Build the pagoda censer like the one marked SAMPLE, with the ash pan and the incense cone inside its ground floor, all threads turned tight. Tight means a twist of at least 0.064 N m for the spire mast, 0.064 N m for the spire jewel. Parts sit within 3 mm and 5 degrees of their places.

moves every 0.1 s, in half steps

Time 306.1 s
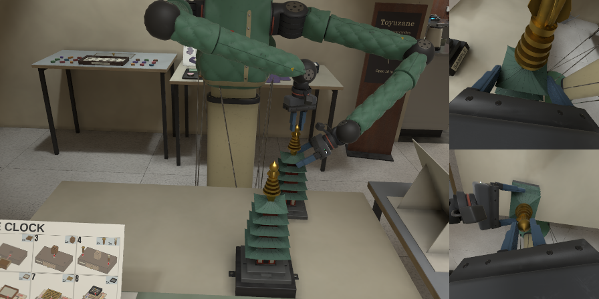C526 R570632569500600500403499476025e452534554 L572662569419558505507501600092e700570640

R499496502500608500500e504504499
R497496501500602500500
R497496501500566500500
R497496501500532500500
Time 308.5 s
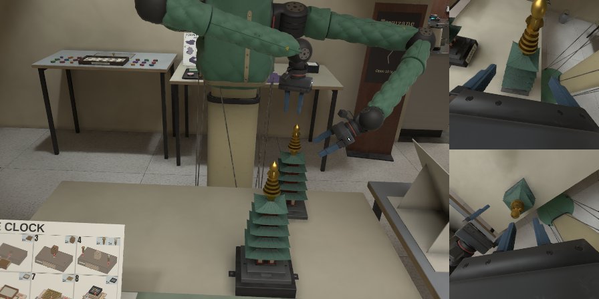C526 R563615574500600500409500541035e443522557 L593648568419558505506501600110e706560655

R396508561 L539468498
R400518560e432508509 L520480498
R413516554e442504510
R438512541e458506507
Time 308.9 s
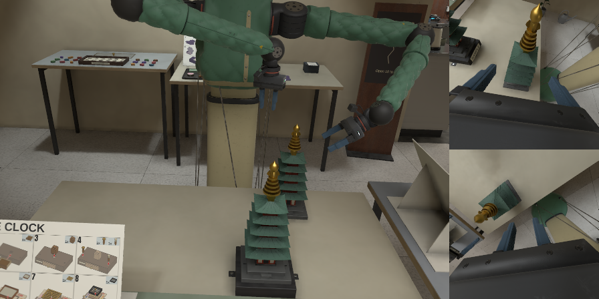C526 R542617586500600500409500541035e426522559 L598643567419558505507500600110e708558660

R458508531e475508505
R475504519 L501498503
hold
hold
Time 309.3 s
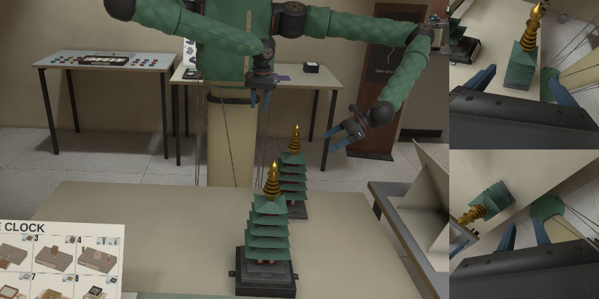C526 R536619590500600500409500541035e421522560 L599644567419558505507500600110e708557660

R497498503
hold
hold
hold
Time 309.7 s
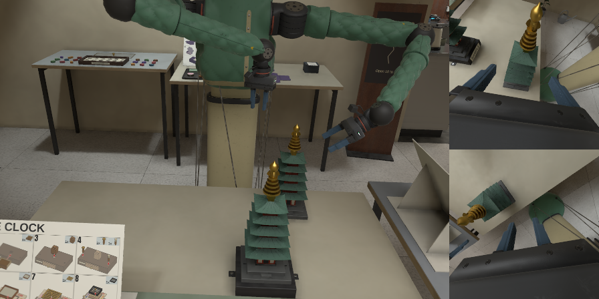C526 R535619591500600500409500541035e421522560 L599644567419558505507500600110e708557660

hold
hold
hold
hold
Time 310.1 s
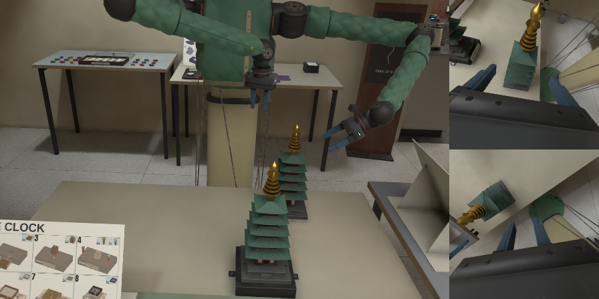C526 R536619591500600500409500541035e421522560 L599644567419558505507500600110e708557660

hold
hold
hold
hold
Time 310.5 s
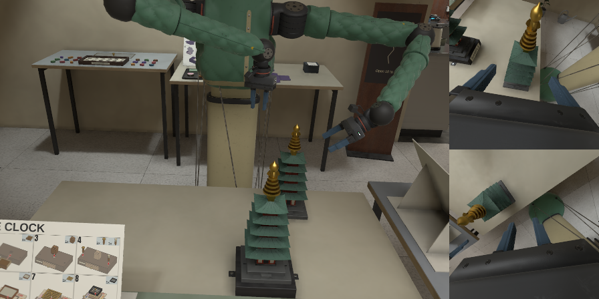C526 R536619591500600500409500541035e421522560 L599644567419558505507500600110e708557660

done
